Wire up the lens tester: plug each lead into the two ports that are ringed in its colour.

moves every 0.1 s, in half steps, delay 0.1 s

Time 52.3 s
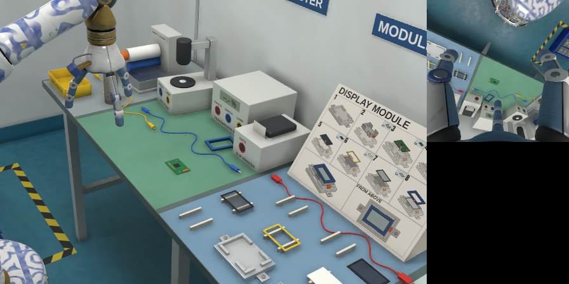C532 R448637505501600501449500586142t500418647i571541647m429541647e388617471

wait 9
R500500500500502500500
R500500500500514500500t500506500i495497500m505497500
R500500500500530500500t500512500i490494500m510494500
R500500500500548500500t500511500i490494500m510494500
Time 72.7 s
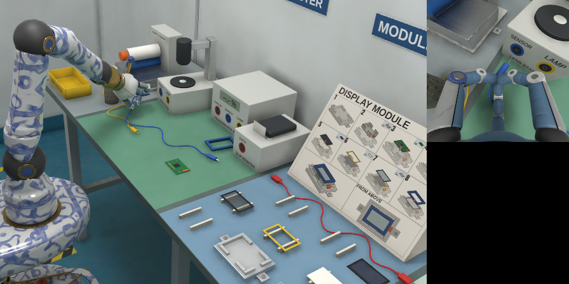C532 R450703652541561568565533431002t500489632i506503630m492506633e398618548

hold
R511500507500502502500
R522500514498504504500
R524502516498504504500
R522500516498504502500
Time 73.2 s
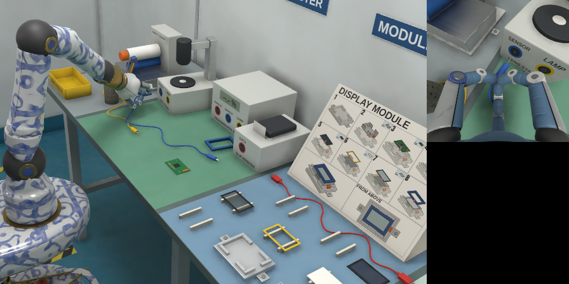C532 R452703654541562567563534430002t500489632i506503630m492506633e400618551

R519498512
R513498507
R510498503
R508498503
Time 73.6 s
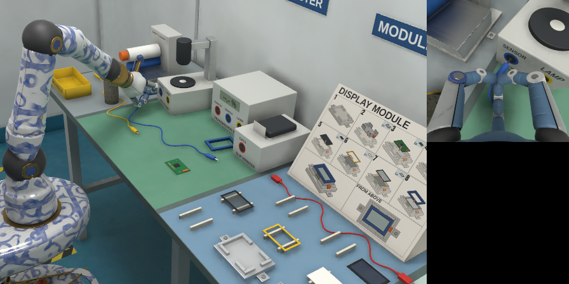C532 R456703656541563566561534429002t500489632i506503630m492506633e402619553

R506498503
Rt500502499i500500501m503497498
hold
Ri499500500
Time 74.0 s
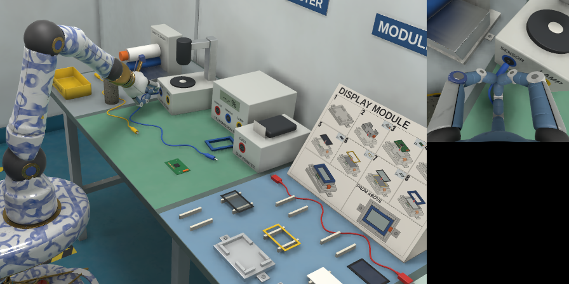C532 R457703656541563566561534429002t500489633i506503630m492506633e402619553

Rt500503498i498499499m505496496
R506500503t500504498
R513500507i497499499m506496496
R515500506t500504497i497499498
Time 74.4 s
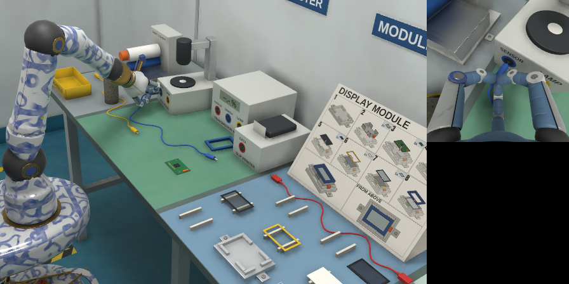C532 R458703657541563566561534429002t500489633i506503630m492505633e403620554

R515500506
R519502508
R519502508
R515502504
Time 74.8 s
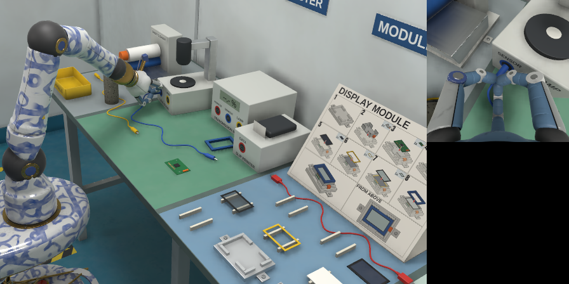C532 R460703658541563566562534429002t500489632i505503629m491506633e405620555

hold
R506502501
R502502498
R498502496
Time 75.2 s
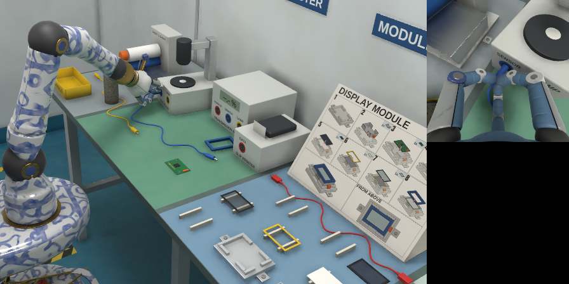C532 R460703658541563566562534429002t500489632i505503629m491506633e404620554

R494500497
R494500497i499499500m506496496
Rt500503499i500500501m504497497
Ri499500500m504496496
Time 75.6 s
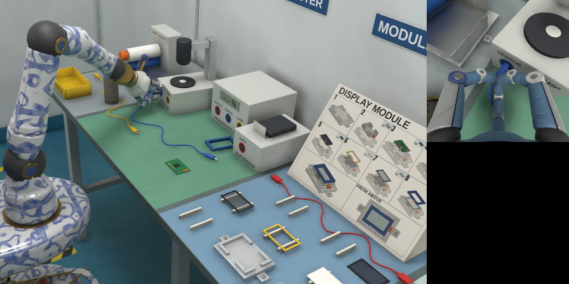C532 R459703657542563566561534429001t500490633i506503631m493506633e404620554

hold
Rt500503498
R498500498t500500498i501502500m501498497
R496500498t500494500i507505502m495501499
R496498496t500491500i511507502m490504499
R496498496m490504501
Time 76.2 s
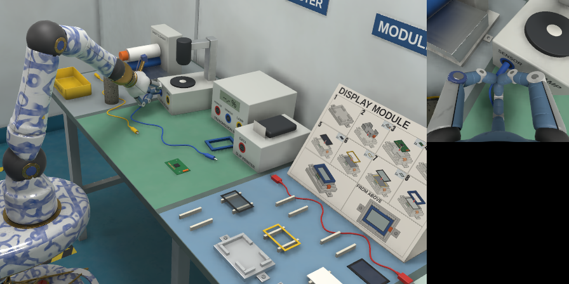C532 R458703657541563566561534429007t500487632i509505631m491506632e403620554

R496500496m493504501
R494500497t500498500
R493492487498504500500
R491482475496508498500
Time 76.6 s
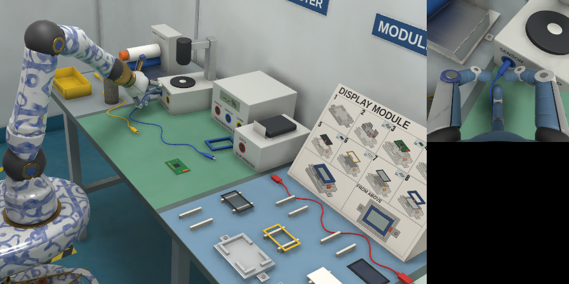C532 R457703656542563565561534428023t500480632i517510633m483510633e401619552

R488478467492514497500
R484478464486518498500
R482480460482524498500m500499500
R481482458480526498500
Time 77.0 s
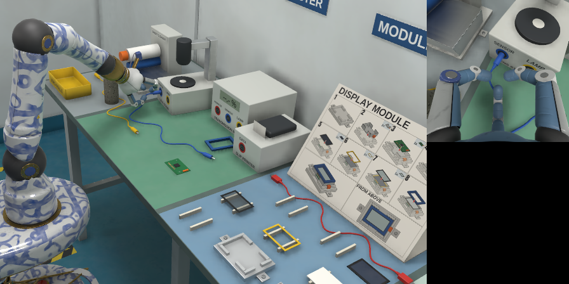C532 R454698648550567555553527419024t500480632i517510633m482511633e394617548

R482484460480528498500
R484484462478528498500
R486486463478530500500
R486490465478530502500
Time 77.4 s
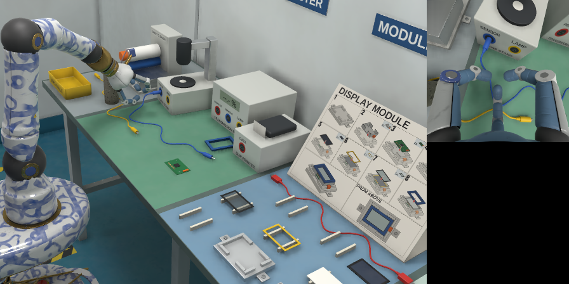C532 R451695638559574532535513407024t500480633i517510633m482510633e391617547

R486494467478530502500
R486496465478530502500
R488498465478528504500
R490500467481528506500
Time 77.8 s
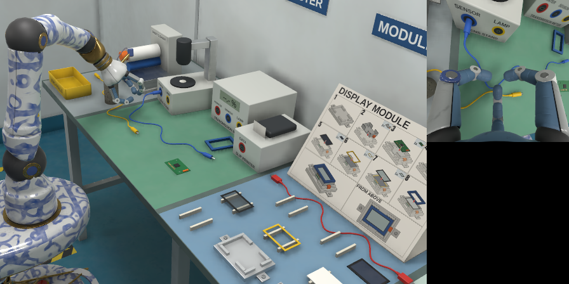C532 R447694630562578507514498401024t500480633i517510633m482510633e394617551

R490504467479530506500
R490510465479530506500
R492516467481528508500
R494520466483528508500
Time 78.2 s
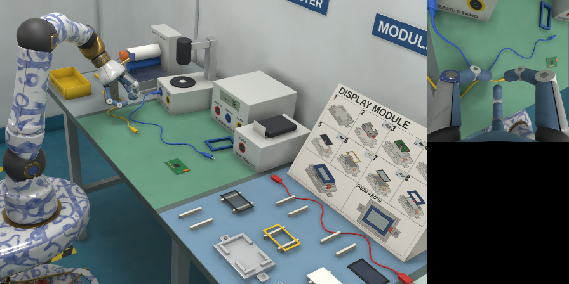C532 R444696621556581482493483402024t500480633i517510633m482510633e400620557

R497524470485524508500
R497526476487518507500
R500526482490514505500
R500522486496508502500
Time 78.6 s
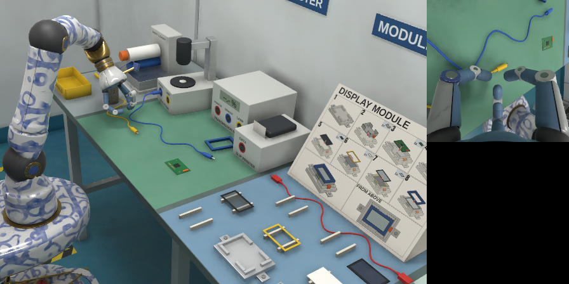C532 R443701615547581465479472406024t500480633i517510633m482510633e405622561

R501512492
hold
hold
hold
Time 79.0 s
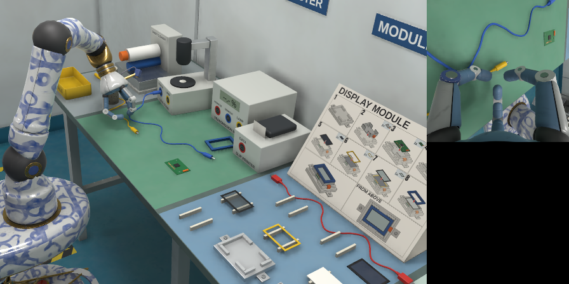C532 R443704613545581463477471407024t500480633i517510633m482510633e405622562

R506514495
R513528491498502500500
R515532488
R515530488
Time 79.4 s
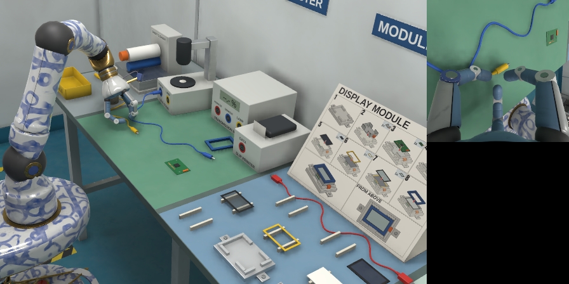C532 R446708612545581462476470408024t500480633i517510633m482510633e407623563

R511524489
R509518491t500503500i498499500m503499500
R506512495t500505500i496497500m505498500
R502506500i496497500m505498500
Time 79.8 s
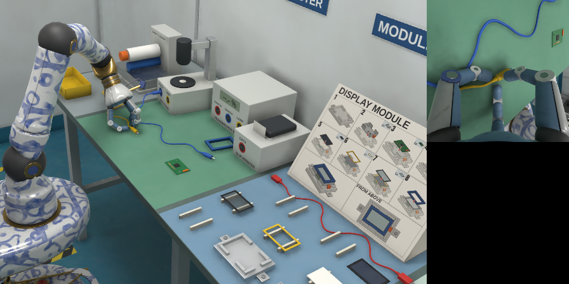C532 R448712610545581462476470407019t500483632i516509633m485509633e408623563

R500506498t500504501i496497500m505497500
R500506498t500504501i495498500m505497500
R500506498i495498500m505497500
R500508498t500504500i499500500m502498500
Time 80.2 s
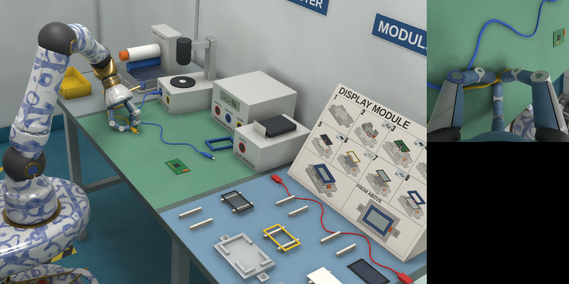C532 R447713610545581463476471407010t500488633i512507633m489506634e408623563

Rt500505500m500500499
Rt500502499i496498498m504497497
Rt500503497i493496496m506495495
R502504498
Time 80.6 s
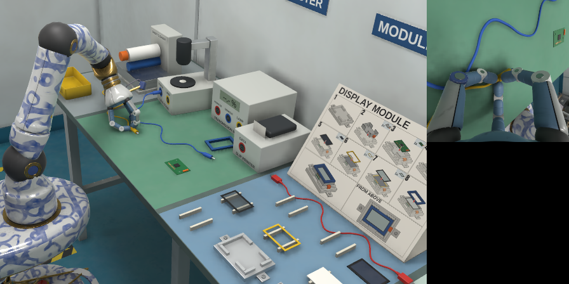C532 R447713610545581462476470408008t500490633i512507632m490507633e408624563

R502498498
R502488500
R498474504t500503498i497498500
R495466507t500501499i501500502m503498498
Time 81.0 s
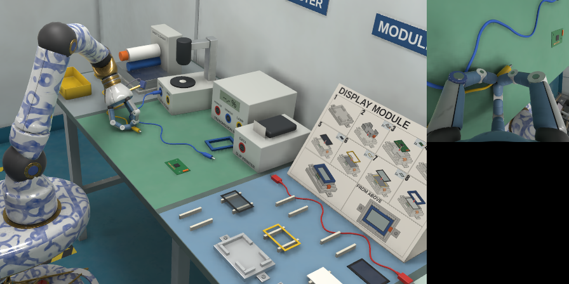C532 R447710610545581462476470408002t500490632i506504629m492506632e407623562

R493466509t500502499i500500501m504497498
R495470509
R496484504m504497497
Rt500503498m504497497
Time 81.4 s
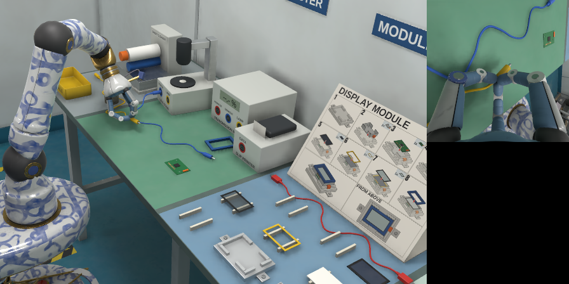C532 R446704612545581462476470408002t500489632i507504630m492505633e406622561

hold
hold
R503490508500494500500
R506482515500486500500
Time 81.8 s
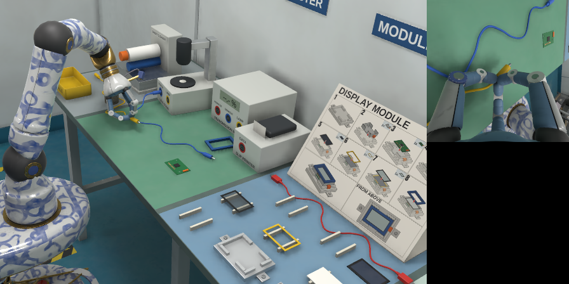C532 R446703612546581463478470407002t500490632i507504630m492506633e406622561

R506480519500480498500
R508478521500474498500
R507478523500470498500
R507482523500468498500
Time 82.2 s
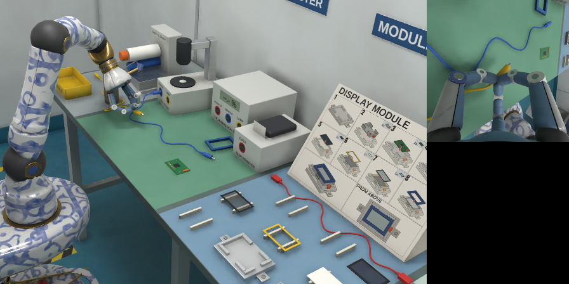C532 R448699618553580472495470405002t500490632i507504630m492506633e403621559

R507486523498468498500
R506488521500468498500
R506492521500468498500
R506494521500468498500
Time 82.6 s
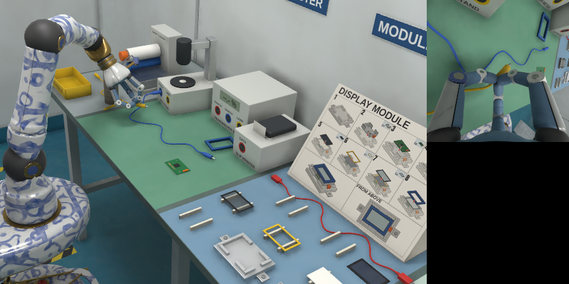C532 R450696623559579485519469407002t500490632i507504630m492506633e401620556

R507496523502468498500
R506498521502468498500
R508502521500468500500i499500500
R508504521500466500500
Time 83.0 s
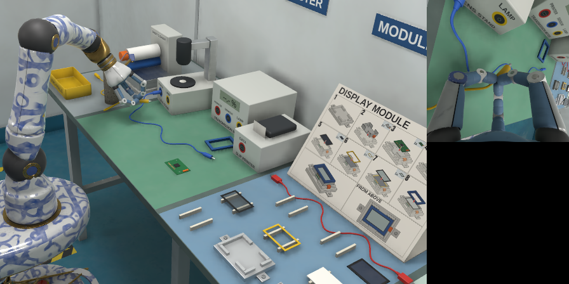C532 R451696628562579500541468414002t500490632i506504630m492506633e398619553

R508506521502468498500
R510508521502468498500t500504498i499499500m505496496
R515512523502468498500t500503498m504497497
R517514522502468500500
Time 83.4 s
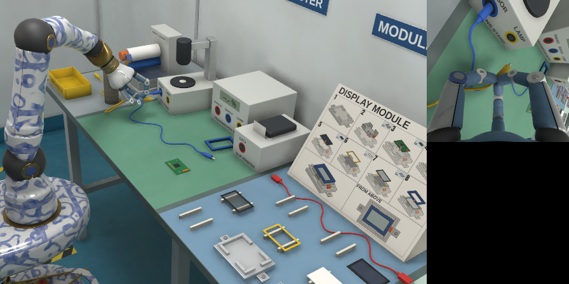C532 R454698634561577516560468427002t500490632i506503630m492506633e397618551

R516516520502472500500t500504498m505496496
R516516518502478500500i498499499m506495496
R516516516500486500500m505496496
R516514514t500503498i499500500m505496497
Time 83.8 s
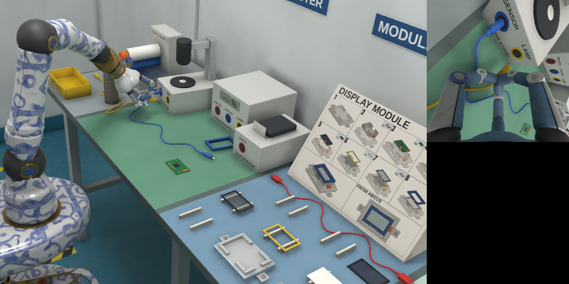C532 R458702639558577526571468438002t500490633i506503630m492506633e400618552

R509508507
R502502502
Rm505496496
hold
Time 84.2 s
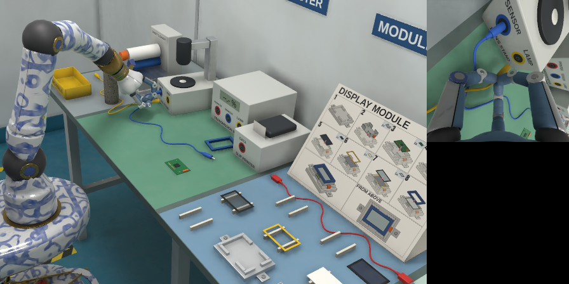C532 R459703640558577527572468438002t500490633i506503630m492506634e402619553

R502500500
R514500502502502500500
R525500505502506500500
R523500508
R517500508
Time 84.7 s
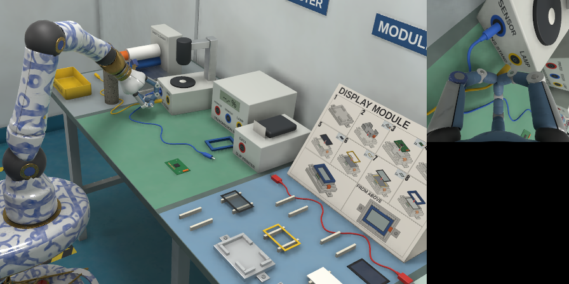C532 R462703640558577526570469436002t500490633i506503630m492506634e404620554

R513500505
R511500505
R506498503m504496497
Rm505496496
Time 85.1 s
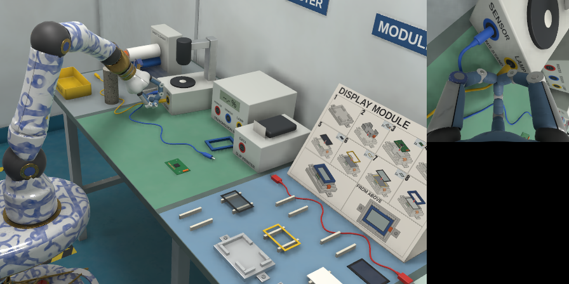C532 R465703642558577526570469436002t500490633i506503630m492506633e406621555

Rt500504498
Ri498499499m506496495
R504500502t500505497m507495495
R510500503
R515500506500500498500
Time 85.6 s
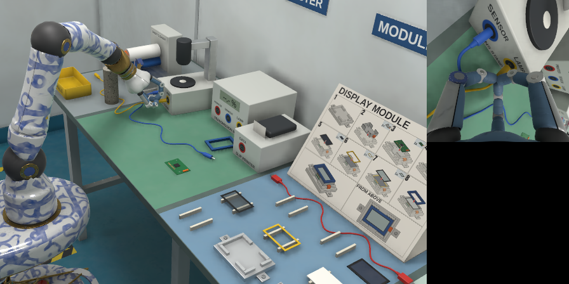C532 R465703642558577526570469436002t500490633i506503630m492505633e406621555

R519502508i498499499
R521502510502500498500
R519502508
R513500505
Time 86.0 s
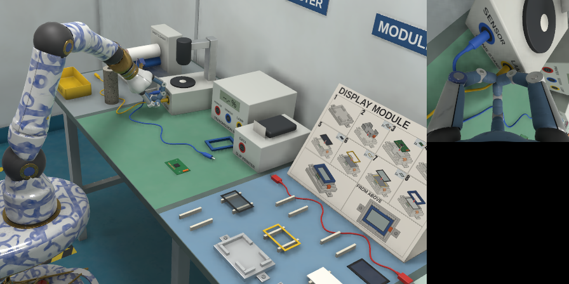C532 R467703643559576526570468436002t500489633i505503629m490504633e408621556

R508500501
R502500500
R498502498
R496502496
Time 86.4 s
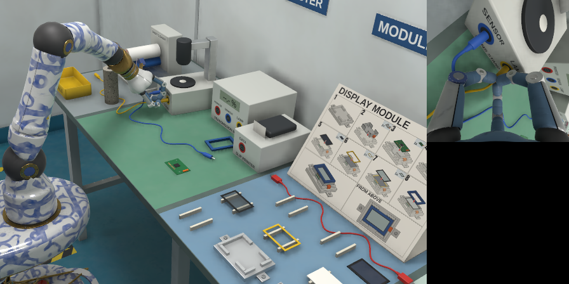C532 R467703643559576526570468436002t500489633i505503630m491505633e407621556

R496500496
Rt500504497i499500500m506496496
hold
Rt500505497i498499499
Rm506495495
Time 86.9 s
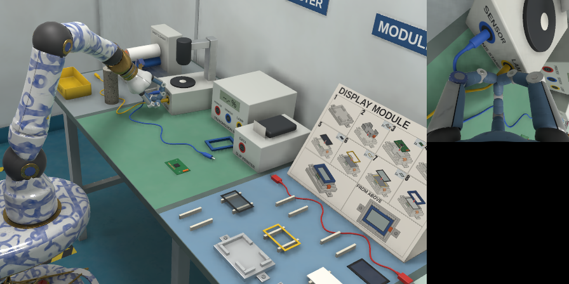C532 R466703642559576526570468436001t500490633i506503630m492506634e407621556

R498500498t500501498i501501500m502497496
R496500496t500494499i507504501m496501498
R494498497t500490501i511506502m491504499
R494498499t500490500i510506502m490505500
R496500498t500495500
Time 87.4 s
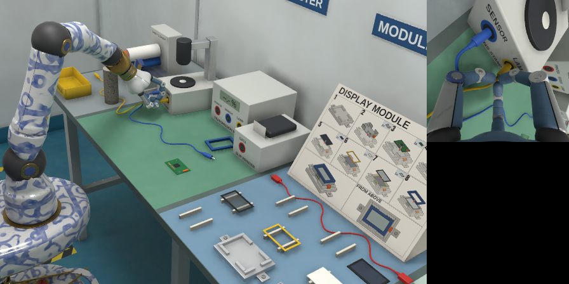C532 R465703642559576526570468436015t500483633i513507632m488507632e406621555

R496496496
R497482492m499500500
R501464488500502500500
R504446481500506500500
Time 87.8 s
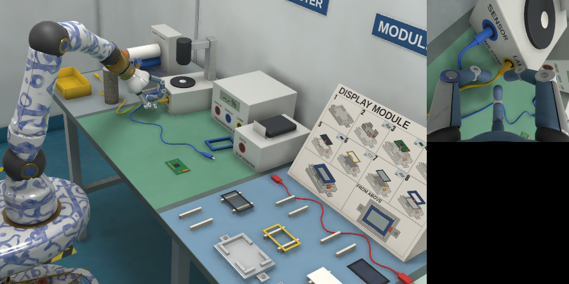C532 R465700641559576526569468436024t500480633i517510633m482510633e403619553

R505432475500510500500
R510420465498514500500
R517412456498516502500
R523414449498520502500
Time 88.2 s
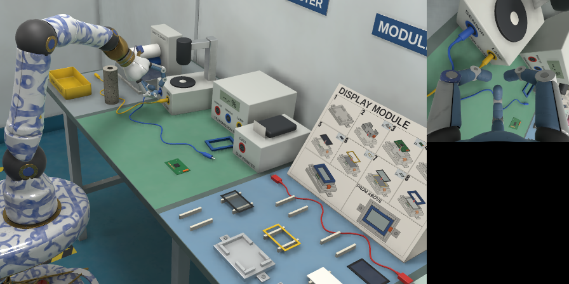C532 R466684634561576521564468430024t500480633i517510633m482510632e396617547

R528422443498524502500
R535432434498526502500
R541444429498526502500
R548458420498530502500
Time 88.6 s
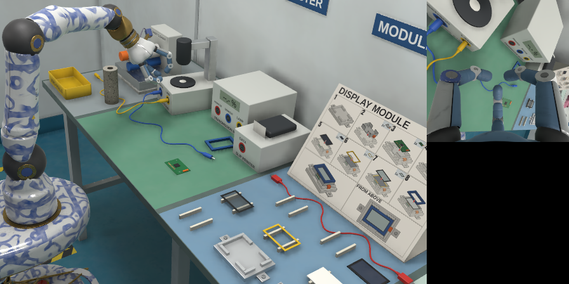C532 R473668620562578510552469420024t500480633i517510633m482510632e392616544

R551478418498530502500
R556502420498530502500
R556522421500530502500
R554542426500530502500
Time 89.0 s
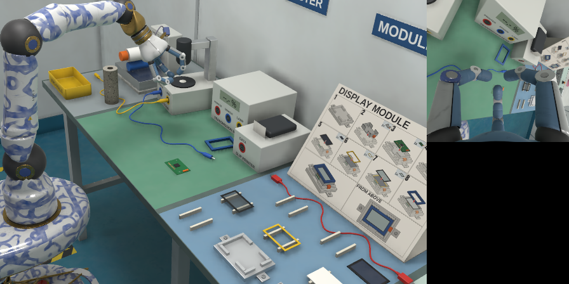C532 R484665602561579496533470411024t500480633i517510633m482510632e393616543

R547558435498528500500
R542572443498524502500
R537580452500522502500
R532586460500520502500
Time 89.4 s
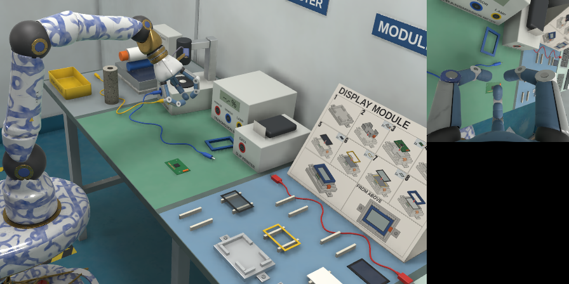C532 R495679587557580484515470406024t500480633i517510633m482510632e400617544

R527588467500516500500
R519578476500512500500
R512566483500508500500
R509552489500504500500
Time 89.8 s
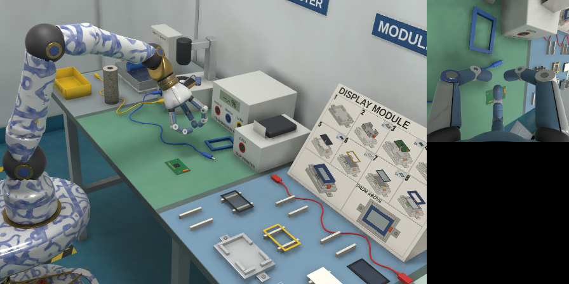C532 R500697581554581477504470405024t500480633i517510633m482510632e408620546

R503534494
R502516498
hold
hold
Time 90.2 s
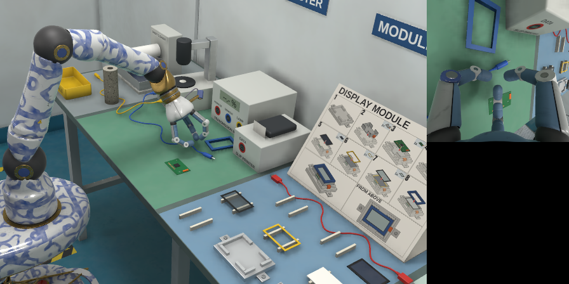C532 R501704579554581476503470405024t500480633i517510633m482510632e410620546

hold
hold
R510514497500502500500
R519526492
R523532491502502502500
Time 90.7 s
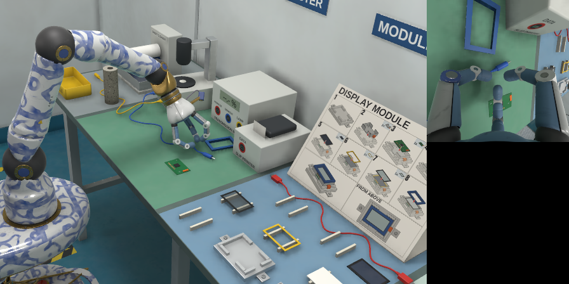C532 R503707579554581476502470405024t500480633i517510633m482510632e413621547

R519530492
R515526494e524508497
R511520495t500503500i498499500m502499500
R506510495t500505500i496498500m504498500
